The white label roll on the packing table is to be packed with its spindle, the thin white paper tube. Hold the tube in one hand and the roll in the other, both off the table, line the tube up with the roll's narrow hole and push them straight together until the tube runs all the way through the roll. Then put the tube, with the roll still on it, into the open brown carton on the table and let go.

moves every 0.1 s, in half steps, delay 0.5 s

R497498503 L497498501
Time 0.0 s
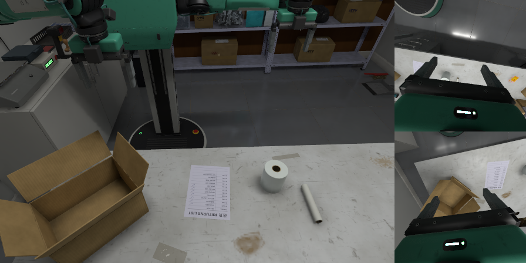C543 R438580383500600500600500501110e357538427 L577589446500600500600500501110e597566530

hold
L499498502
L501500503
L501502503499498502500
L504504501499496504500
L506506500499496504500
L507510498499496504500e499510497
L507512498499496504500e499514497
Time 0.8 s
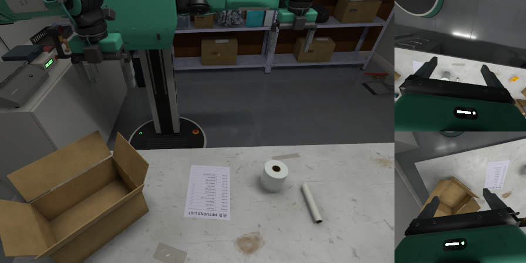C543 R438580383500600500600500501110e357538427 L577589446500600500600500501110e597566530

L507512498498494506500e498516499
L508516496499494508500e499512497
L510518495499494508500e499514497
L510522495497494508500e498516499
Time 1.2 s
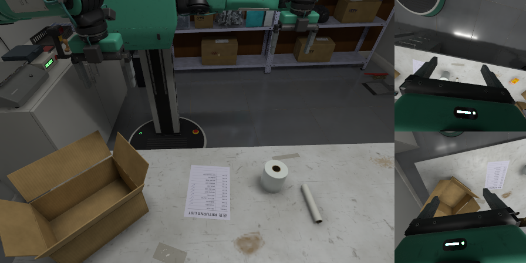C543 R438580383500600500600500501110e357538427 L578590446498600500600502504110e597567531

L509524493497494508500e498518499
L509528493499492510500e498518495
L508530490499492510500e497522497
L505532487499494510500e497522490
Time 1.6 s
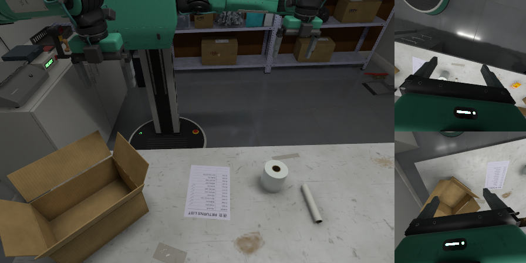C543 R438580383500600500600500501110e357538427 L580595445492600499599508508110e597571531

L503534484498494512500e496528488
L502538482498494512500e495530490
L497540478496496511500e494528485
L494540475498496512500e495528479
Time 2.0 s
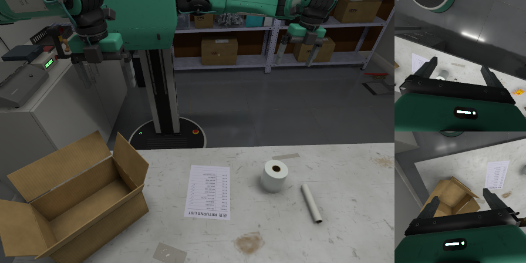C543 R438580383500600500600500501110e357538427 L583601442485599498598515513110e596575532

L491542471499496510500e494528475
L488544468499496510500e493528477
L482542466498496512500e491530470
L479542463498498512500e491528465
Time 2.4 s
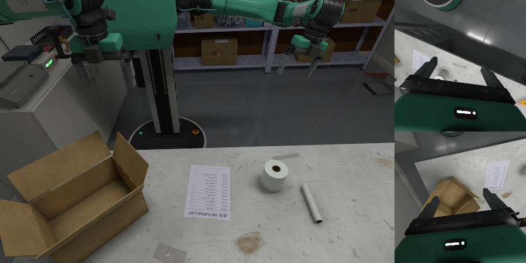C543 R438580383500600500600500501110e357538427 L584610438476597496596524517110e595582530

L476542458497500509500e490526461
L471538454497500508500
L468536453497502508500
L464534450498504506500e486522449
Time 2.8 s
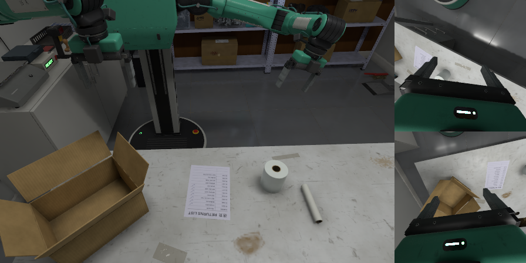C543 R438580383500600500600500501110e357538427 L582620431468595495592533520110e594589525

L461530448498504506500e487512445
L461526446e487510445
L461522446497504501500e486508442
L459518446497506501500e485502440
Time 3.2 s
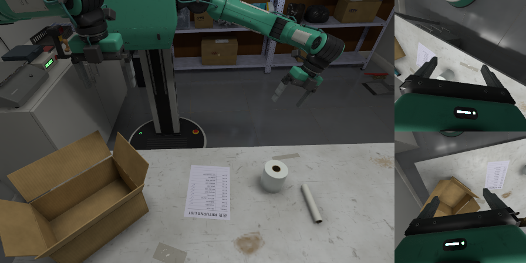C543 R438580383500600500600500501110e357538427 L576629420461592494590540519110e592595517

L462512445498506499500e483498439
L461510446497506497500e483496439
L465506448498504495500e484490444
L468504451498506493500e482486441
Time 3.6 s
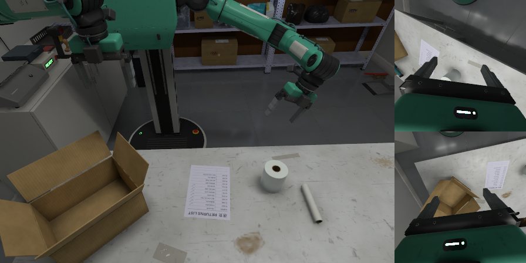C543 R438580383500600500600500501110e357538427 L568637408457590495589543516110e589598506

L471502454499506491500e482482443
L475502457501506490500e481480445
L481500462502506488500e481476445
L486496466502506488500e482474449
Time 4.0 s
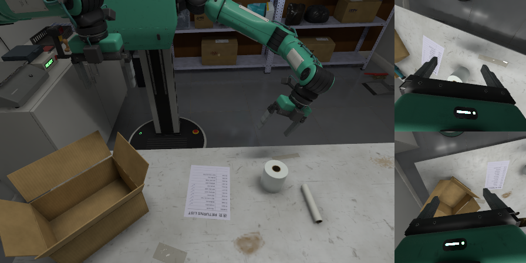C543 R438580383500600500600500501110e357538427 L560640397458591496590543511110e586597493

L492492468501504485500e483470452
L496488469501504485500e482470454
L500486470501504485500e481470457
L503484472500504483500e482468460
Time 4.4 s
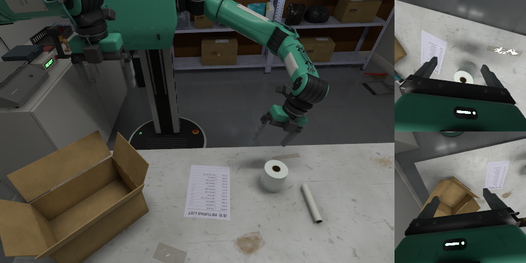C543 R438580383500600500600500501110e357538427 L554641385464593499593536507110e582593481

L505482474500504483500e483468464
L508478477499502485500e484468467
L512476479498500487500e486470474
L513478481498502487500e486472474
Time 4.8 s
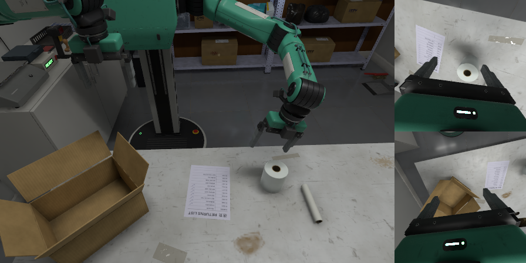C543 R438580383500600500600500501110e357538427 L553640377474597501597526503110e579586471

L512478485500502487500e485474476
L511478487499500489500e486476478
L510480489499500491500e488480481
L510482491499500491500e488486485
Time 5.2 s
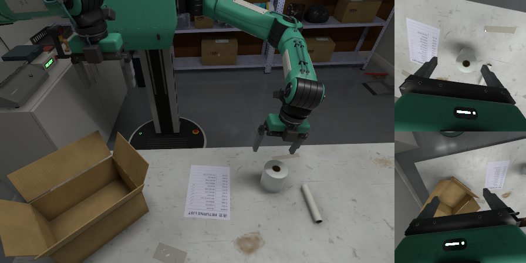C543 R438580383500600500600500501110e357538427 L554636371486599501599514501110e576579464

L506484494498500493500e490490486
L504486495499500496500e491490490
L503492499499500496500e493492491
L502494501
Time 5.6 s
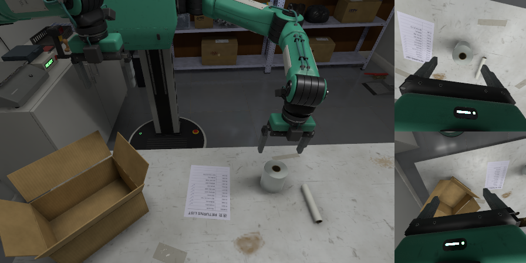C543 R438580383500600500600500501110e357538427 L557632367494600501600506501110e574572460

hold
hold
hold
hold
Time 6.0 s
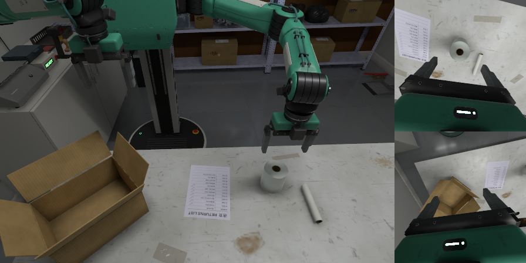C543 R438580383500600500600500501110e357538427 L559629365499600500600501501110e573569459

hold
L496496505
L494494504
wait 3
L499508504
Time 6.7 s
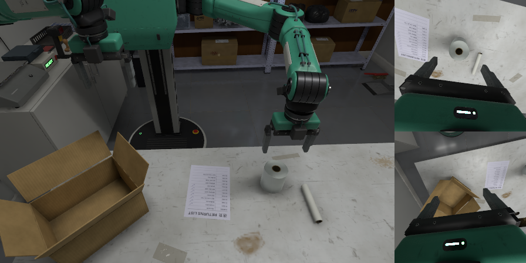C543 R438580383500600500600500501110e357538427 L560629365500600500600500501110e573568458

L499522504
L497540501
L496556501
L497566501
L497568501
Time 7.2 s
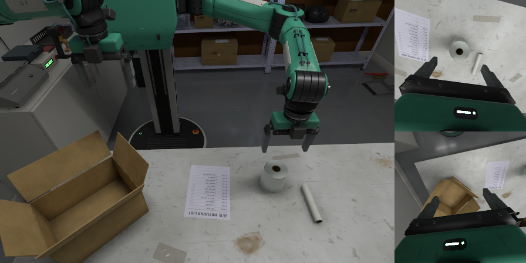C543 R438580383500600500600500501110e357538427 L559628365500600500600500501110e573568459

L495564502
L497558503e483524488
L497548503e484518486
L497540501
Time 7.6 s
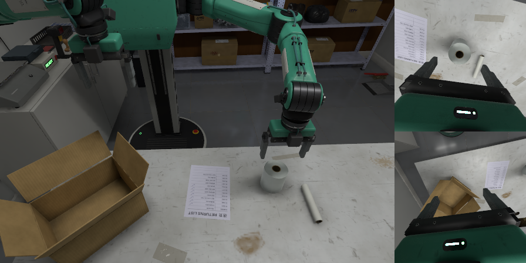C543 R438580383500600500600500501110e357538427 L559636365500600500600500500110e572572458

L499528502
L499516502
L499504502
hold
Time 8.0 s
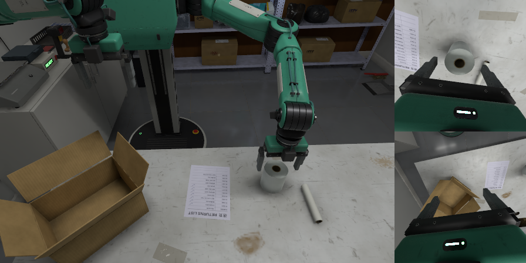C543 R438580383500600500600500501110e357538427 L559651365500600500600500500110e570578457

L497496503500500500460
L497496503500500500460
L499498502500500500460
L499498502500500500460
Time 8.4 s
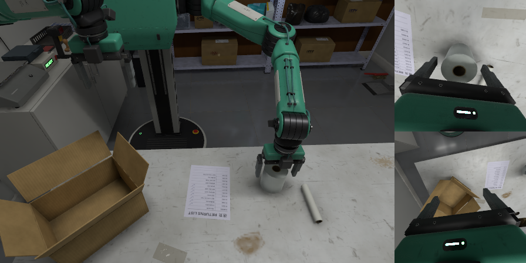C543 R438580383500600500600500501110e357538427 L559660365500600500600500500110e569581456

L499498502500500500490
L499498502500500500490
L499498502500500500490
hold
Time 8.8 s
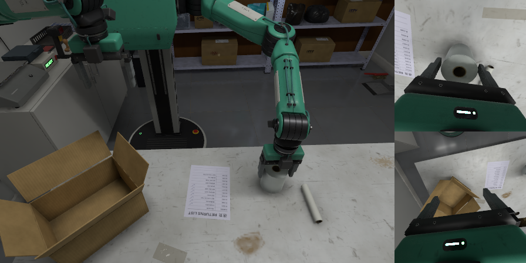C543 R438580383500600500600500501110e357538427 L559660365500600500600500500080e569581456

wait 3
R505502504496498499500 L499492504
R513506506491496495500 L497486503
R524514510484492490500 L497474501
R531518513479490488500 L497462503
R541522516473488486500 L492452506
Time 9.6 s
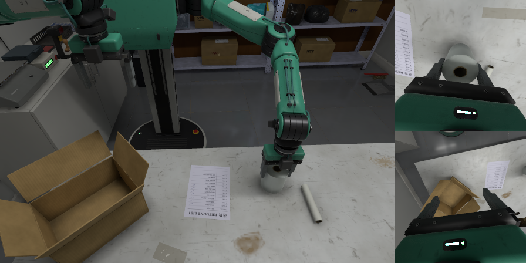C543 R438580383500600500600500501110e357538427 L559660365500600500600500500075e568582456

R549524519469486485500 L485448507503500503500
R550526519470484483500 L475446512507500504500
R551528518470484483500e501518496 L466446518508500507500
R549528517470484483500e503516497 L455448525510500508500
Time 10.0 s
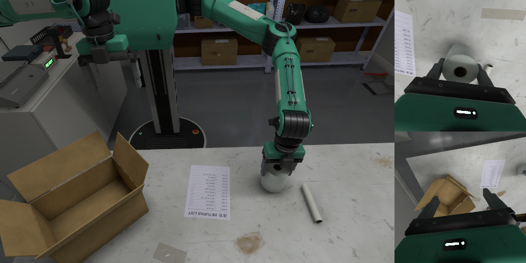C543 R443583384505599491600495505110e356539427 L559657365500600500600500500075e569581456

R550524520469484485500 L448450529512500508500e498482495
R552524520468486483500 L443450531514500509500e494484492
R552524520468486483500 L440452532515500512500e492486487
R550524519470484483500 L438454532517500512500e489492488
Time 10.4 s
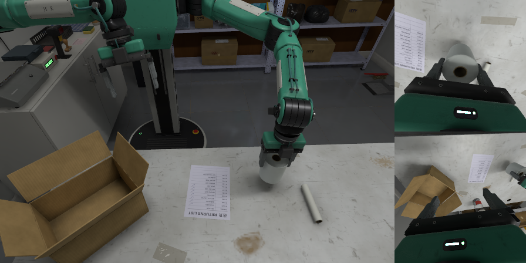C543 R454589387518594470597487518110e354543426 L555646367497600504600503500075e571577457

R550522520470484483500 L440452532515500512500e490494486
R552522522470486483500 L440452532515500512500
R552522522470486483500 L440450532515500512500
R552520522467484484500 L438452532515500512500
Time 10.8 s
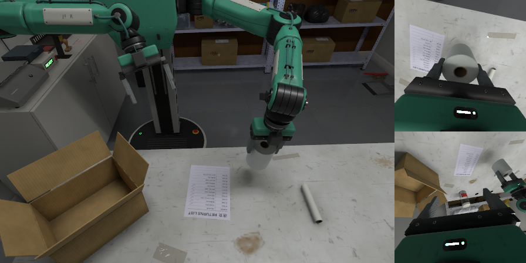C543 R466595391533581452593482533110e355546425 L544636373491599513600509501075e572573457

R549522523467484484500 L440452532516500510500
R549520523470484483500 L443454531516500510500
R549520523470486483500e527566503 L446456528513500511500
R545518522472488484500e528562505 L454464522511500510500
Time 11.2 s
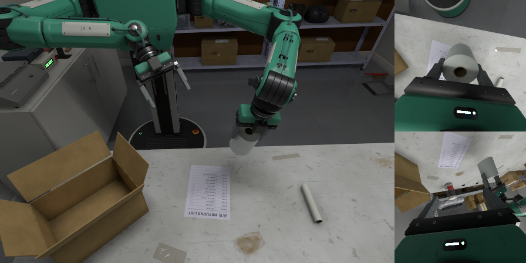C543 R478601395548564440586481548110e359554424 L531626380482595524598517503075e571571456

R540514520475488487500 L464470519510500508500
R526510515482490492500 L474478514
R513504511487494494500 L484484509504500501500
R506500508 L492490506
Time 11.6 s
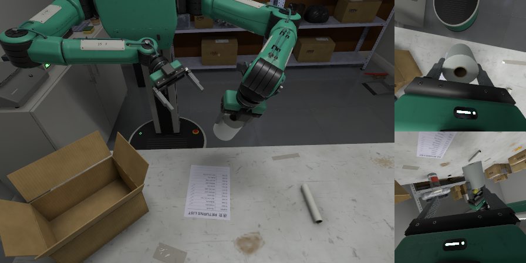C543 R488606399561546435578484561110e364568423 L520618386476591534597523505075e569570454

hold
hold
hold
hold
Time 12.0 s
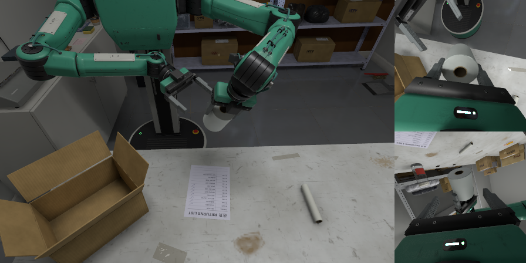C543 R497610403570528434571489570110e369579425 L513612390472587539596528507075e568569453

hold
R495496502
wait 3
R506500496
R515506486499500502500
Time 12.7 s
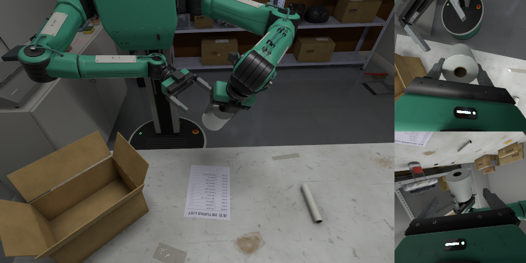C543 R498610403571525434570490571110e369581425 L512611390471587540596528507075e568569453

R530514474e530500500
R540518465499500504500e544500500
R541518466e544504502
R536518468e541506504
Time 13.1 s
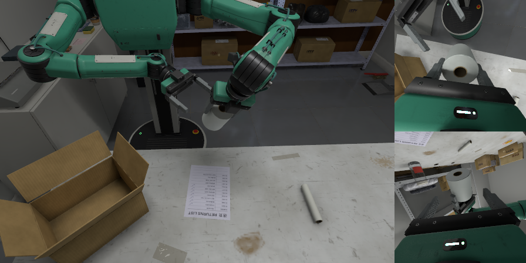C543 R498610403571525434570490571110e369581425 L512611390471587540596528507075e568569453

R531518472
R525514477
R518508485
R510504491
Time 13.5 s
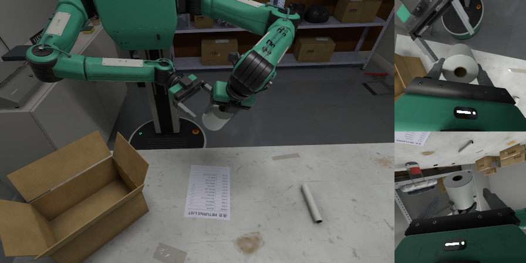C543 R506613396570526434570492571110e375581425 L512611390471587540596528507075e568569453

R503502497
hold
hold
R497496503497500501460
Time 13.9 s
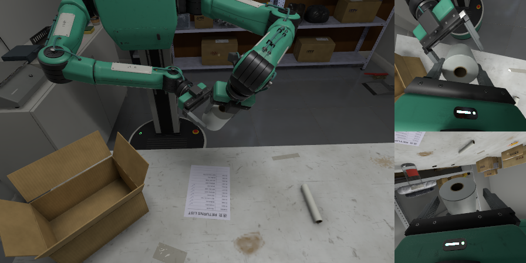C543 R513617390570526434570492571110e383583426 L512611390471587540596528507075e568569453

R497496501497500501460
R499498502500500500460
R499498504501500498460
R499496504501500498490
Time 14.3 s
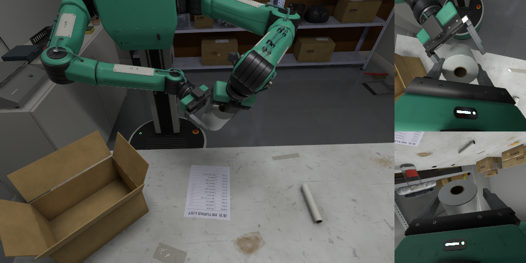C543 R514618389570526434570492571110e384584426 L512611390471587540596528507075e568569453

R497496503500500500490
R499498504500500500490
R499498504 L497496501499500502500
L497496501
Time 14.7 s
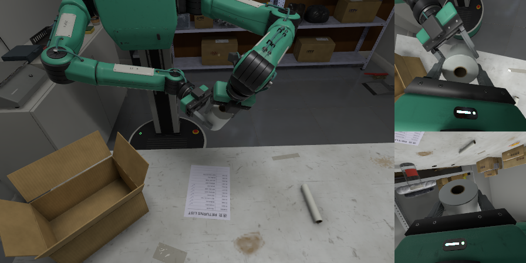C543 R514618389570526434570493571075e384584426 L512611390471587541596528507075e568569453

hold
hold
hold
hold
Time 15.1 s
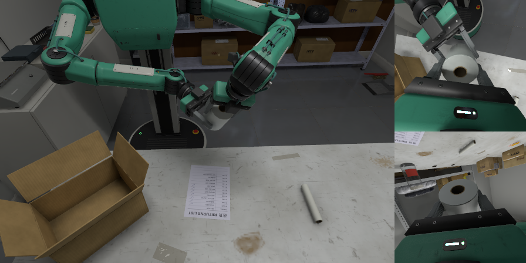C543 R514618389570526433570493571075e384584426 L512611390472587541596528507075e568569453

L497498503500500500523
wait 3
L500494500
R497498503 L501488498
R494502504 L504480495
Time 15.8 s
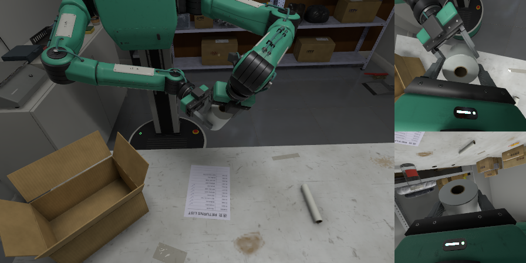C543 R514618389570526434570493571075e384584426 L512612390472587541596528507094e568569453

R494508506 L508470490
R490508509 L513464486498500499500
R484506509503500499500 L519464481496500499500e489476488
R469500510506500494500e471504498 L531476472493500496500e491462489
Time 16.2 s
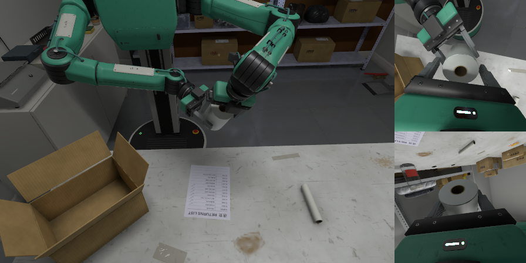C543 R514618389570526434570493571075e384584426 L512611390471587541596528507098e568569453

R448488510512500489500e446504496 L543498466490500492500e491470490
R427476509518502485500e423502497 L558522461485500488500e496492494
R411466507524502481500e404496501 L569542458480500485500e500504500
R403460507526502479500e392494507 L576556463478500484500
